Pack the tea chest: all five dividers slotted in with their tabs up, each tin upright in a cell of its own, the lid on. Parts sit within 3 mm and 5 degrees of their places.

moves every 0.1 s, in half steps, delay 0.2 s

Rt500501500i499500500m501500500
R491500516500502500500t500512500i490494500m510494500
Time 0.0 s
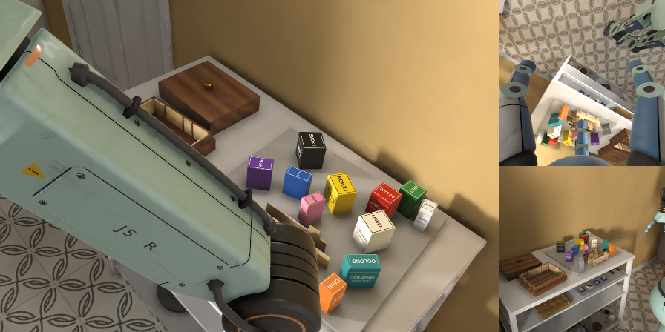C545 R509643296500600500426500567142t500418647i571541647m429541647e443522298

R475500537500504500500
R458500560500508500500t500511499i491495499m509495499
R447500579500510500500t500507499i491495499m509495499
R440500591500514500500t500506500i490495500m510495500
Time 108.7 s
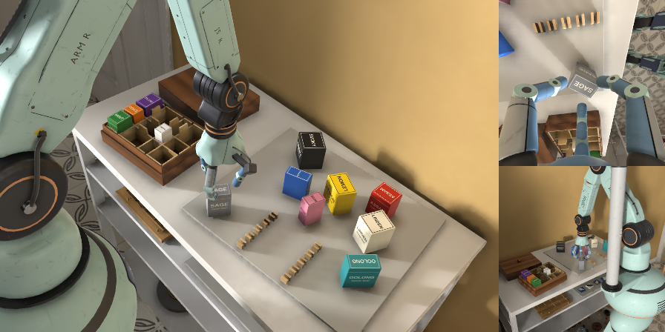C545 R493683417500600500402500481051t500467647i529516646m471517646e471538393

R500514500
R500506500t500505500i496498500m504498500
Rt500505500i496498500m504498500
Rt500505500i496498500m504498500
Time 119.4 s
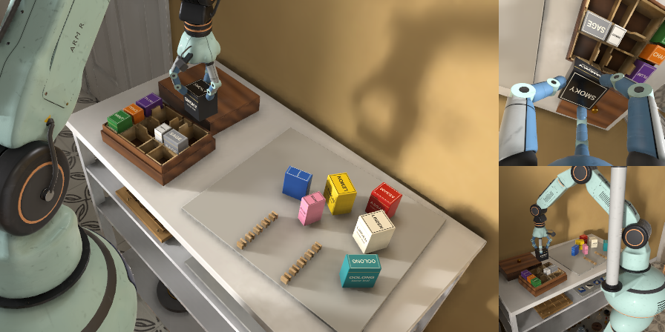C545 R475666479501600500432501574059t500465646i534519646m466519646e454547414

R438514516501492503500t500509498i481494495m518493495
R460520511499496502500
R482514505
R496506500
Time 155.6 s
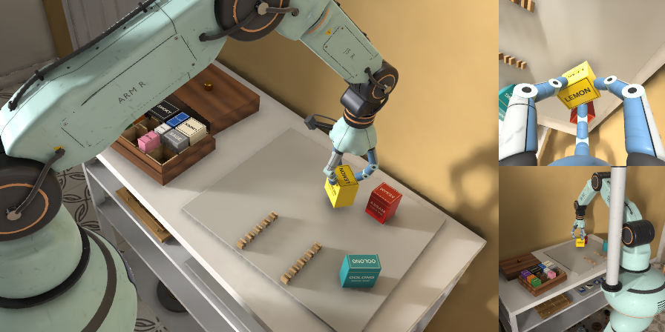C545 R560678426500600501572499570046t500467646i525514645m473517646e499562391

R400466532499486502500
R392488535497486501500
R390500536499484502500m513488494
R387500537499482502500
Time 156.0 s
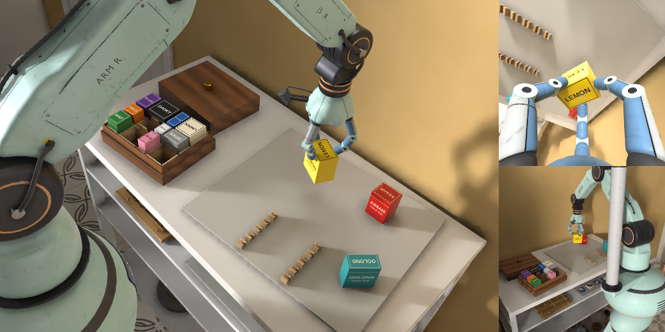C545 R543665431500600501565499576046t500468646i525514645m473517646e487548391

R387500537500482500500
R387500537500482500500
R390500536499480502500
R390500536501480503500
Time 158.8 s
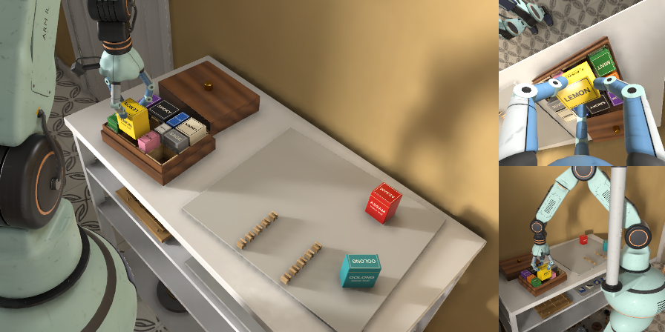C545 R437672467502600499516501599046t500467646i525514645m472516646e436540412

R500524500
R500526500
R500530500
R500534500
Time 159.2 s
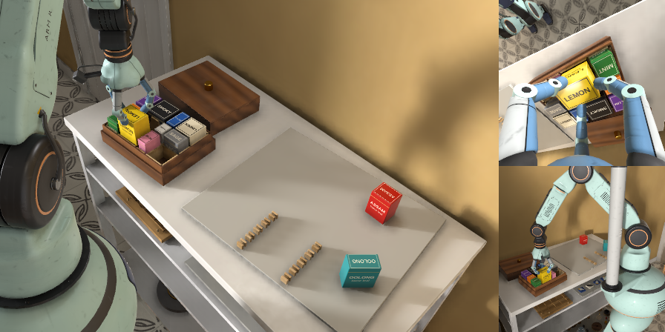C545 R437678467502600498516501599046t500467646i525514646m472515646e436543415

R500528500
hold
hold
hold
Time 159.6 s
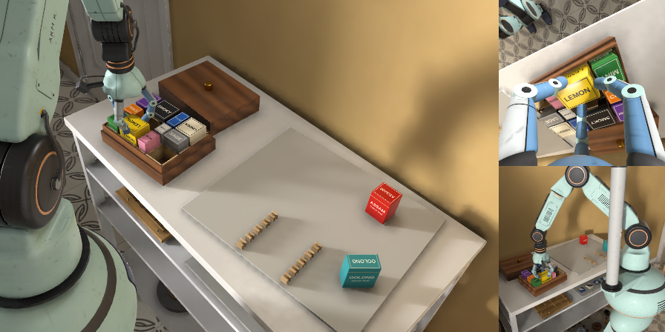C545 R437684467502600498516501599046t500467646i525514646m472515646e436547419

R500500500t500507498i497497499m507492497
Rt500499500i499500500m501500500
Rt500498500i502501500m498501500
Rt500496500i504502500m496502500
Ri504502500
Ri505503500
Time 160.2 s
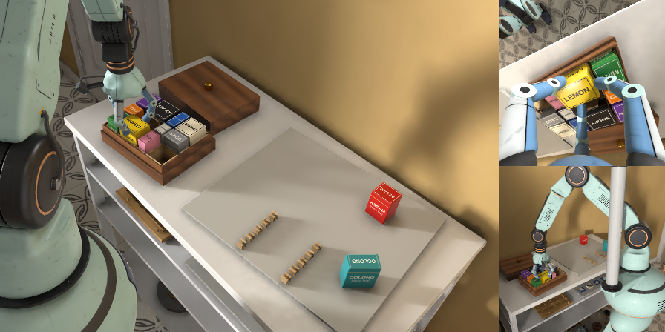C545 R437684467502600499516501599050t500465646i526514646m471517646e436547419

Ri505503500m498501500
Rm498501500
hold
hold
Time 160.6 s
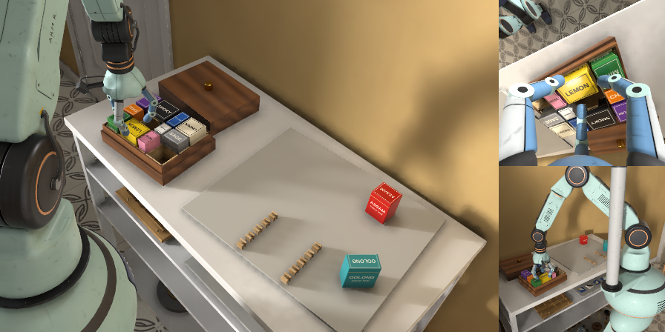C545 R437684467502600499516501599058t500462646i532518646m468518646e436547419

Ri501501501m500501501
hold
Rt500499500
R508490497t500497500i501501500m498501500
R523472493i501501500
R549466484500502500500
R575478474
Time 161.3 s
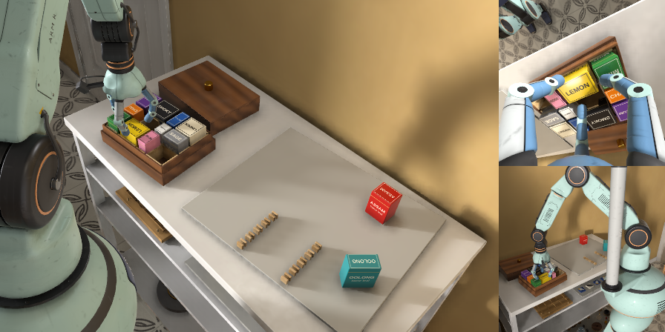C545 R438683466502600499516501599062t500461646i534519647m467519647e437547419

R594490470
R605498466500502500500
R610500464
R610500464500502500500
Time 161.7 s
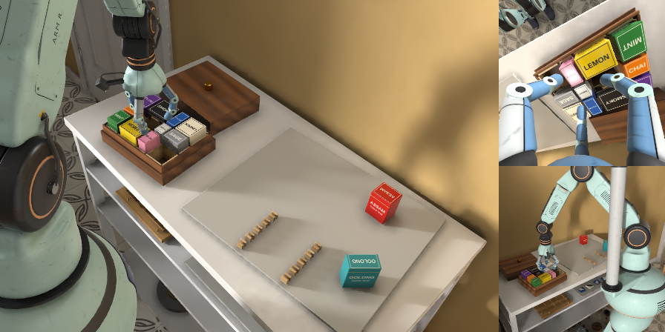C545 R453678462502600499517501599065t500459646i535520647m465520647e445543413

R612500465
R613500463498504499500
R613498463
R610498464501502498500
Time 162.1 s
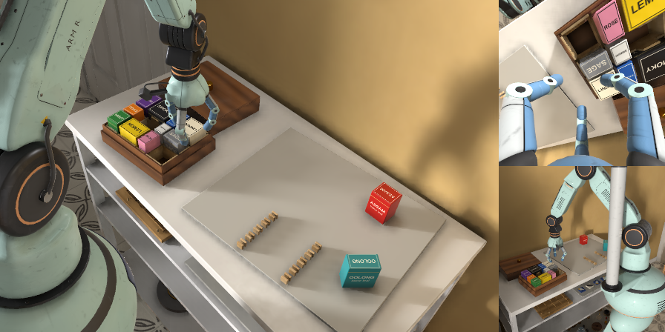C545 R477678454501600499518501598065t500459646i535520647m465520647e458542409

R608500465501502498500
R610500464501504498500
R610500464
R610500464
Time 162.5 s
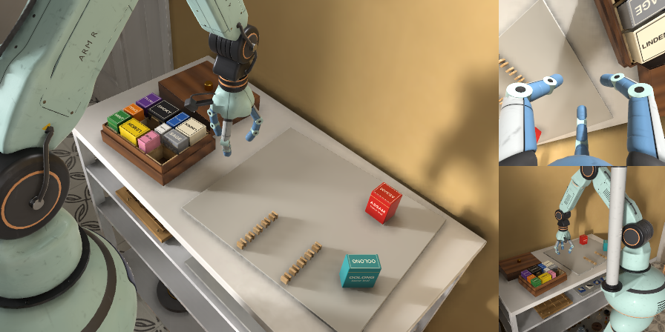C545 R502678446500600499520501598065t500459646i535520647m465520647e470545403

R610500464498502499500
R610500464500504500500
R611500462
R611500462501502498500
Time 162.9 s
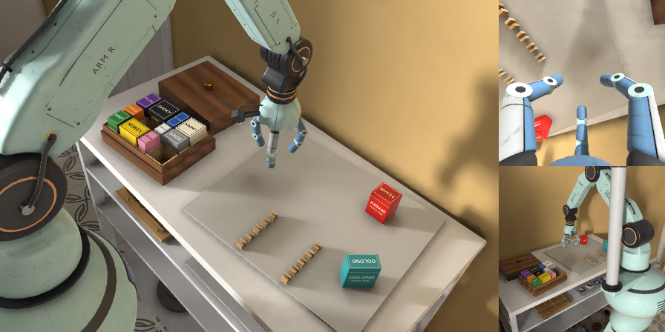C545 R526678438500600499522501598065t500459646i535520647m465520647e482550398

R612500465499504497500
R610500466
R610500464500502500500
R608500463
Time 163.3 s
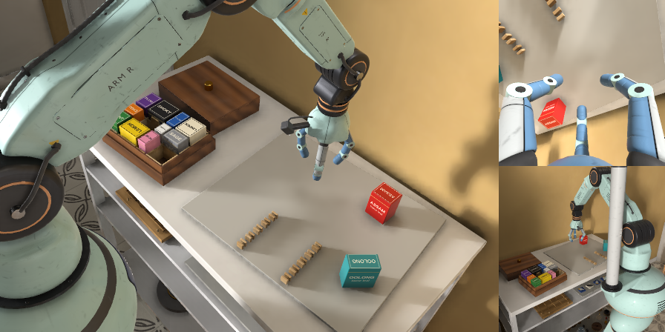C545 R550678430500600500524500597065t500459646i535520647m465520647e494558393

R600500468501502498500
R587502473
R566508479
R548518486
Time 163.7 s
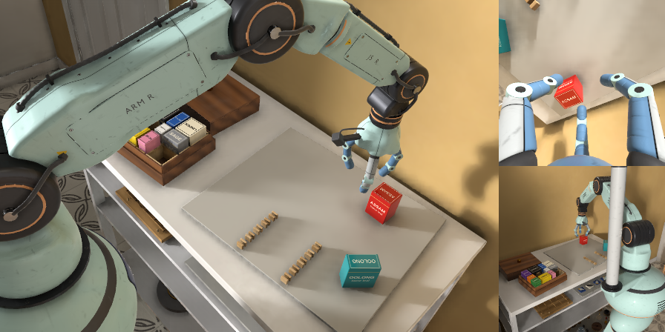C545 R574678422499600500526500597065t500459646i535520647m465520647e506572388

R527516493
R511508496
hold
hold
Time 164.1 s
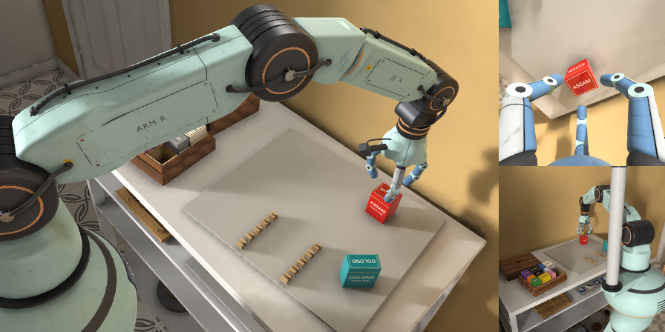C545 R585681419499600500526500597065t500459646i535520647m465520647e511584386

R500514500500504500500
R500528500500508500500
R500530500
R500522500t500504500i495497500m505498500
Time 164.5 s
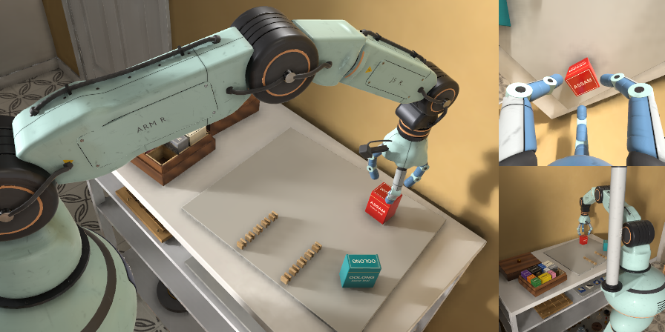C545 R585682418500600500527500596065t500459646i535520647m465520647e511585386

R500514500
R500510500t500504500m505497500
Rt500504500i495497500m504497500
Rt500504500i495497500m504497500
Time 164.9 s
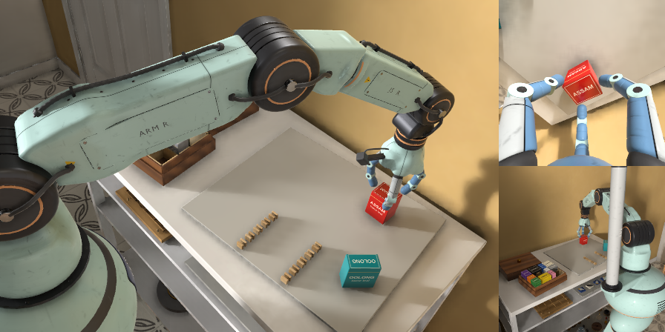C545 R585687418500600500529500596059t500462646i532518647m468519647e512588386

Rt500504500m505497500
Rt500501500i498499499m502499499
Rt500505498i493496497m508495497
Rt500510497i486492495m514492495
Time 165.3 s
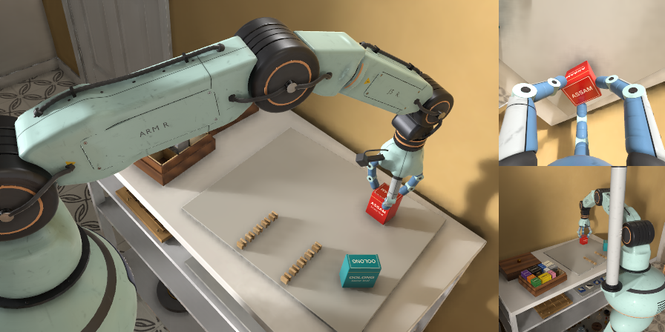C545 R585687418500600500529500596051t500465647i528516647m471517647e512588387

R500496500t500514496i483491493m517490493
R499476502i485492494
R497452501i489494495m515489493
R486430502i489494496
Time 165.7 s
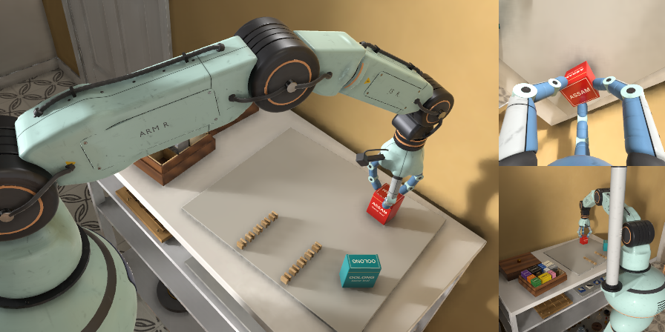C545 R585687418500600500529500596045t500467646i523513645m474517646e512588387

R472418505500498500500m514488494
R443424514
R416442522
R396468526499498502500
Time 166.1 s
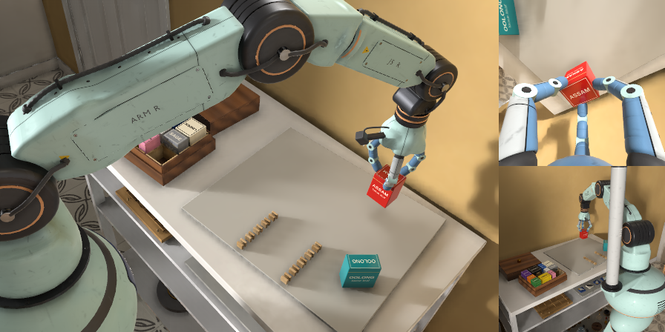C545 R581671419501600500528500596045t500467646i524513645m474516646e508576386

R386488526499496502500
R383498527499496502500i489495496m513487494
R382500528499496502500
R384502529
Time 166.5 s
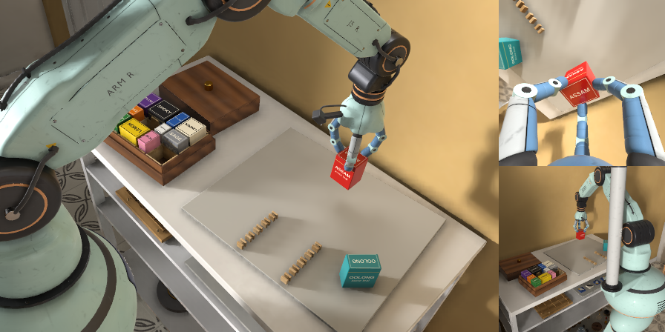C545 R558665425501600500527500596045t500467646i524513645m474516646e496556388

R384500529499496502500
R387500528
R387500528501496503500
R385500527i490495496m514486493
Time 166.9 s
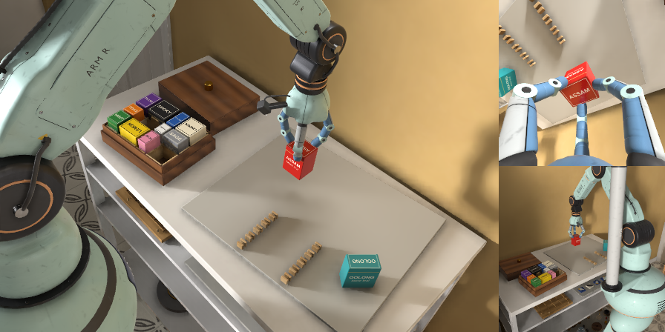C545 R532665431501600500524500597045t500467646i523513645m473516646e482544391

R383500527499496502500
R385500527
R384500529499496502500
R384500529
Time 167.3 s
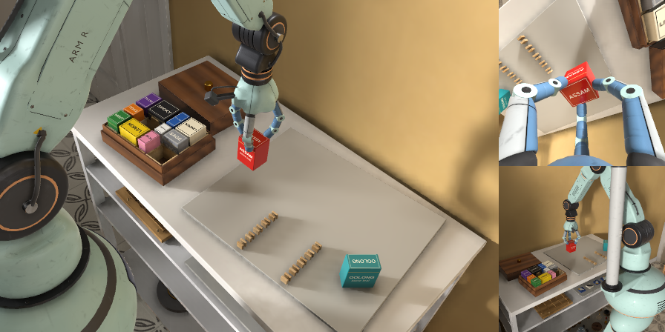C545 R507665437501600500521500598045t500467646i523513645m473515646e470537393

R387500528502498501500i491495497m513486494
R387500526502496501500
R389500527
R402504524
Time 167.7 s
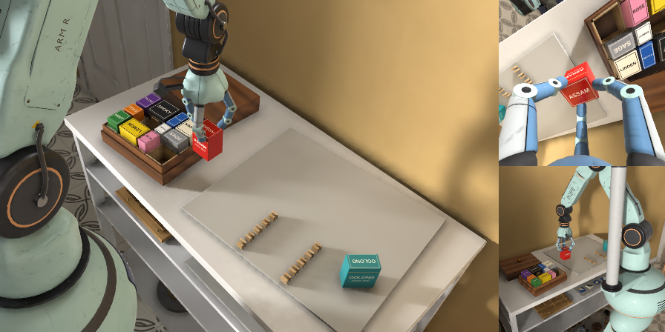C545 R482665443501600500519500598045t500467646i523513645m472515646e458533396

R420506521t500513495i493495497m514486493
R443514516
R463520510499498502500
R482514505
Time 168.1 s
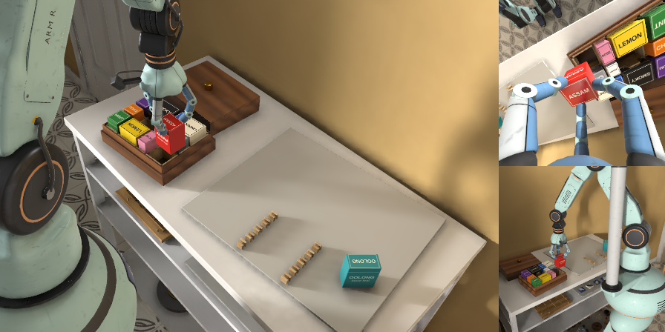C545 R461666448501600500518500598045t500466646i523513645m472515646e448532399

R495504502501500503500
hold
hold
R495502506497496497500t499514496i494495498
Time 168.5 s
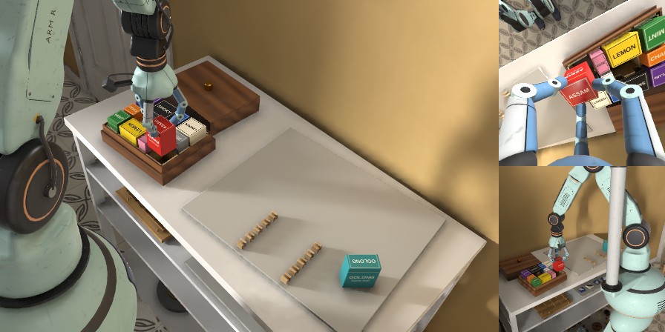C545 R458669449500600500518500598045t500466646i523513645m472515646e447533401

R491504511495494491500
R492508508496496494500
R497514501
R500520500
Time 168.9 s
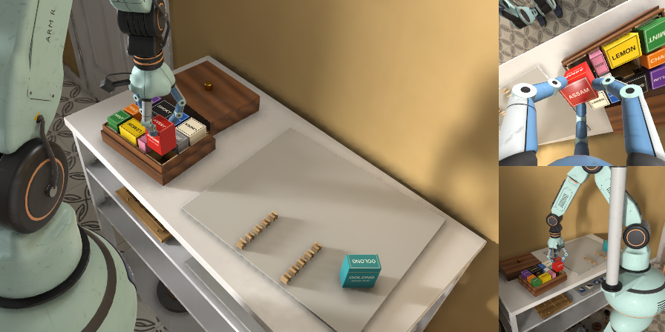C545 R457670450504600498515502599045t500466646i523513646m472515646e445534403

R500522500
R500522500i495496498m515486493
R500522500
R500524500
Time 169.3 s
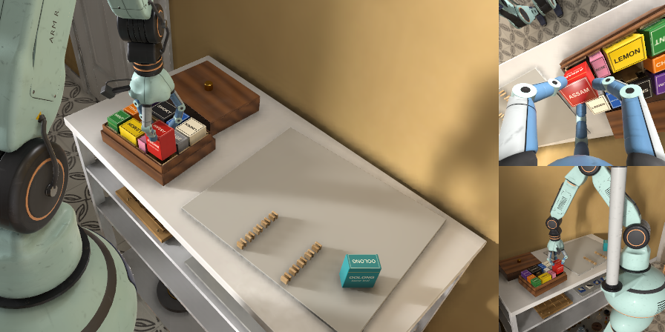C545 R457674450504600497515502599045t500466646i523513646m472515646e446536406

R500528500
R500532500
R500534500t499514496m514485493
R500520500
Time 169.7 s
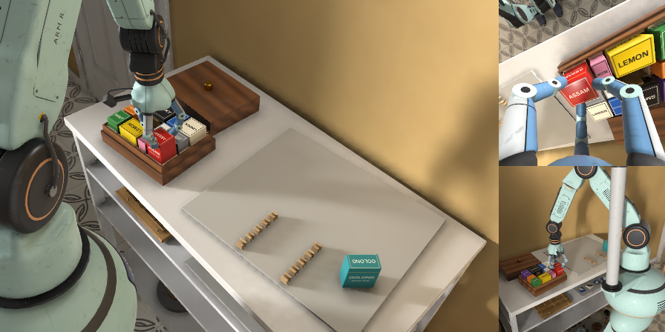C545 R457680450504600497515502599045t500466646i523513646m473515646e447540410

R500506500
hold
hold
Rt500507498i498498499m507492497
Rt500501500i499500500m501500500
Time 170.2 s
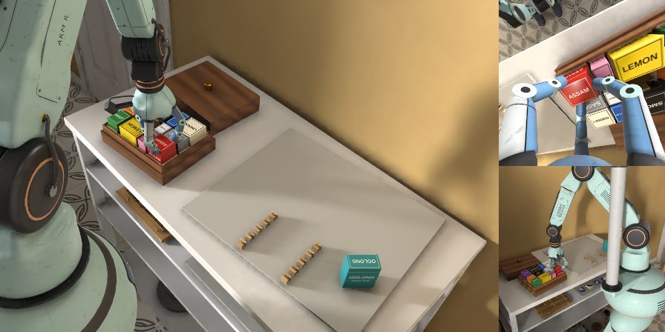C545 R457684450504600497515502599046t500466646i524512646m472515646e447543413

Rt500498500i502501500m498501500
Rt500496500i504502500m496502500
Rt500495500i509505500m495503500
Rt500495500i508505500m495503500
Rt500499500m497502500
Rt500501500i503503500m499501500
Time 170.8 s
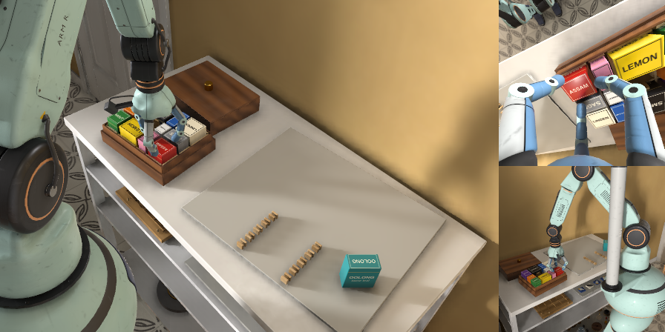C545 R457684450504600497515502599056t500461646i529516646m468517646e447543413

Ri501502501
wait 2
R513482490500498500500t500505500i496498500m504498500
R531466479500494500500
R553472460500492500500t500501500i499499500m501500500
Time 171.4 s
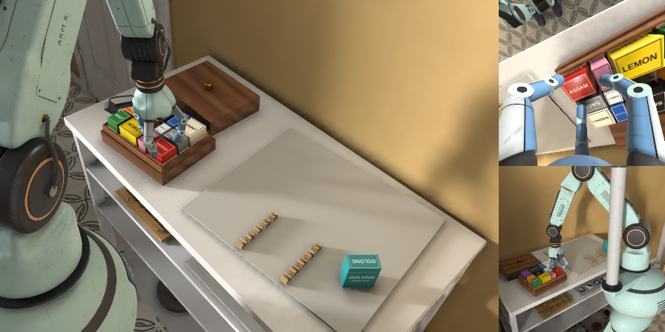C545 R457684450504600497515502599061t500461646i533519647m466519647e447542413

R573486445500488500500t500503500i494496499m505497499
R587494438500486500500t500500501i499499500m501500500
R591498433498484499500t500505499i493496498m507496498
R595500430498482499500t500501500i501501500m500501500
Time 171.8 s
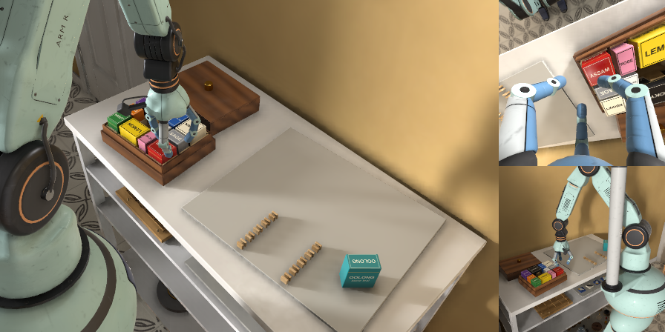C545 R467678442504600498508501600054t500465646i530518647m469517646e453537405

R594500432500480500500m499501501
R595500430500480500500t500498500
R595500430498480499500
R595500430498478499500t500499500
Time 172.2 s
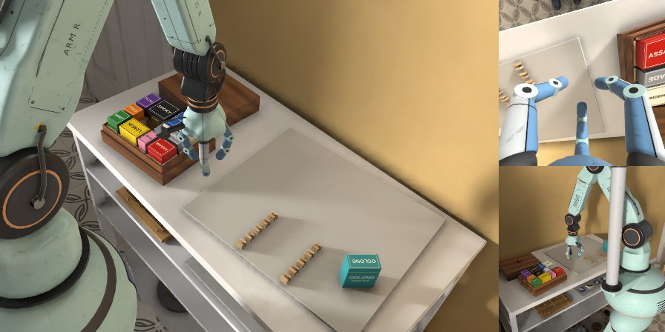C545 R488678428503600499495501600048t500467646i528516646m472516646e464536396

R595500430497478501500
R595500430498478499500
R594500432500478500500
R595500430500480500500
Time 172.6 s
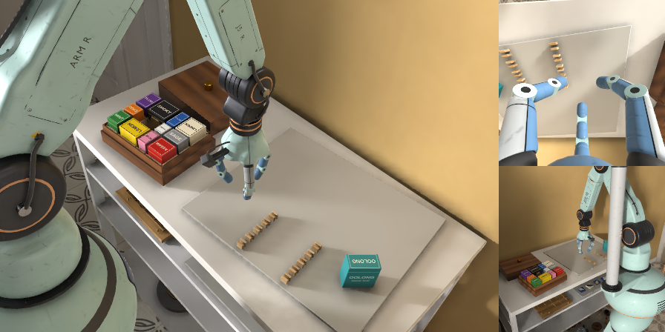C545 R509678412502600499479501598052t500466646i529517646m471517647e476537387

R596500431498480499500
R596500431498480499500
R593500434498480499500
R591500433500482500500
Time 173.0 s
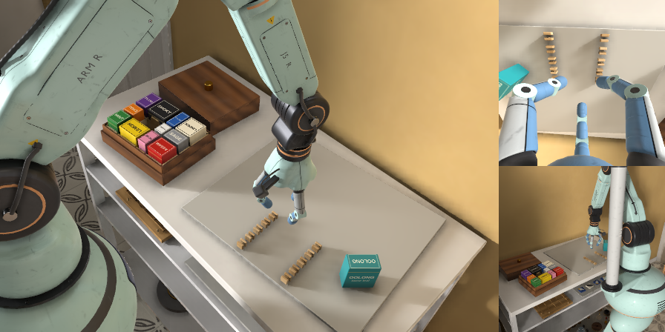C545 R529678397501600500463500593052t500466646i529517646m471517647e486541378

R588500434500484500500
R581500442498488499500
R565504452498490499500
R549512465500492500500
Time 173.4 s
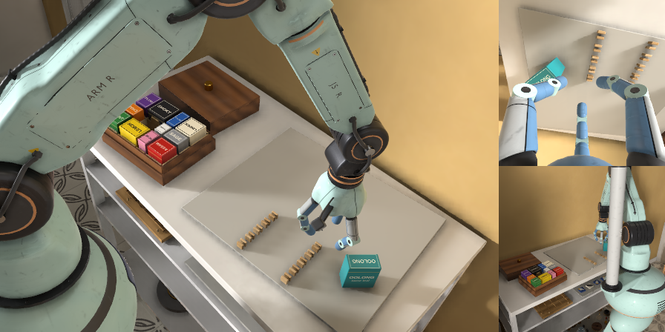C545 R550678382500600501451499587052t500466646i529517646m471517647e496547369

R532518477
R516514489499498497500
hold
hold
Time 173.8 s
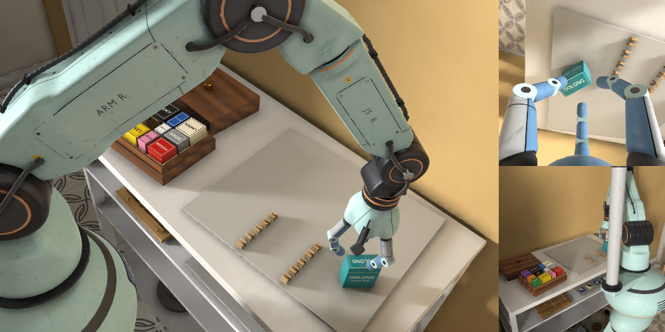C545 R561680374499600501446499584052t500466646i529517646m471517647e502553365

hold
R500514500
R499526502
R499528502
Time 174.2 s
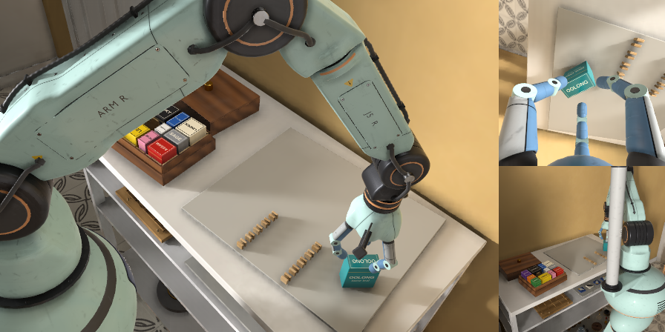C545 R561681374500600500446500584052t500466646i529517646m471517647e503553365

R500522500t500504500i496498500m505497499
R500514500
R500508500t500504500i496498500m505497500
Rt500504500i496498500m504498500
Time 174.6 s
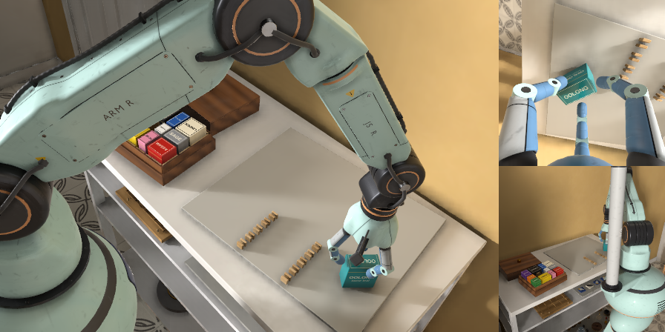C545 R561686374500600500446500584052t500466646i529517646m471517647e505556366

Rt500504500i497498500m503498500
Rt500504500i497497500m504497500
Rt500499500i501500500m504497500
Rt500504499i495497498m505497498
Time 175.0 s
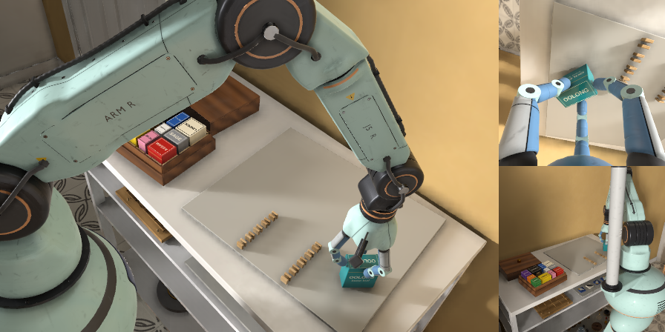C545 R561687374500600500446500584040t500472646i524514646m477514646e505557366

Rt500510497i488493495m511494495
R500496500t500511496m510494495
R500476500
R497454501i491495497m509493496
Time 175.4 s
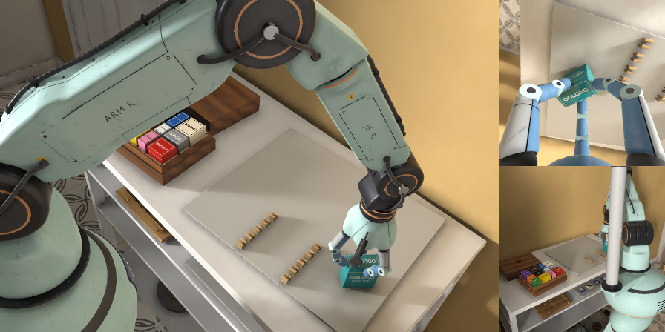C545 R561687374500600500446500584036t500473647i523513646m479513646e505557366

R490432509500502500500t500508497m509492495
R479418517499506502500
R458424536499510502500t500509497i490494496m511491495
R434442556500512500500t500511496i489493495m513491494
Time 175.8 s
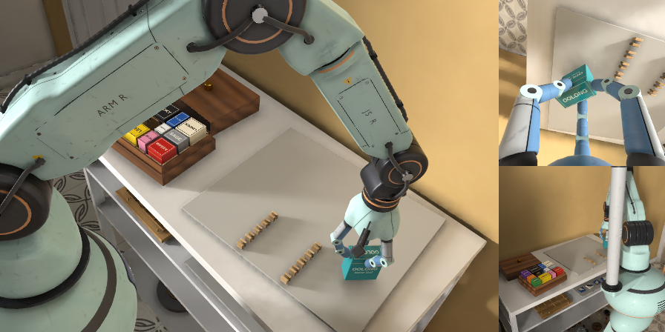C545 R560678375501600500446500584034t500474646i521512646m479513646e501551365

R418468571500512500500t500512495i487493494m514490493
R414488575501514503500
R410500578501516503500
R410500578502518501500
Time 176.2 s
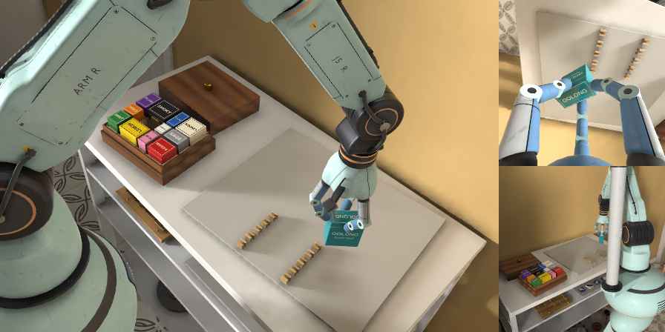C545 R548665386501600500453501588034t500474646i521512646m479513646e488539370

R411500576502518501500
R410500578501518503500
R410500578501518503500
R413500577501518503500
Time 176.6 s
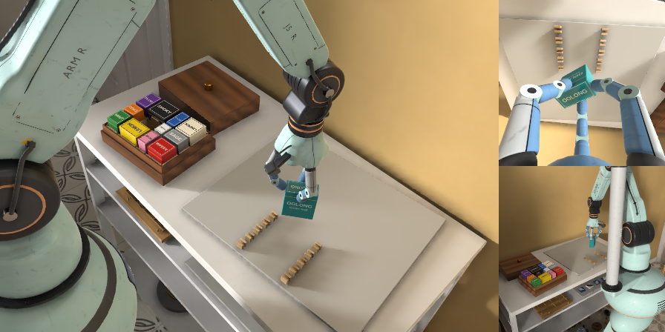C545 R528665403501600500465500594034t500474646i520512645m479513646e478534377

R413500577502518501500m514489492
R410502578502518501500
R410500578501518503500
R410500578501520503500
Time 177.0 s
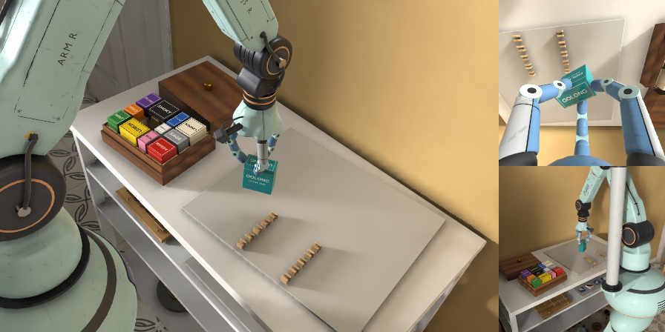C545 R511665418500600500477501597034t500474646i520512645m479513646e469532385

R412500579502520501500
R412500579502518501500
R410500580501516503500
R410500578501516503500i489493495m513489493
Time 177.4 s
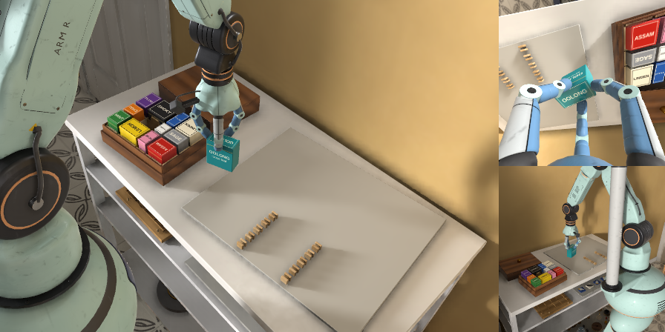C545 R489665436501600500493501600034t500474646i520512645m479512646e460532393

R412500579501516503500
R412500579501516503500
R413500577502514501500
R416500574502512501500
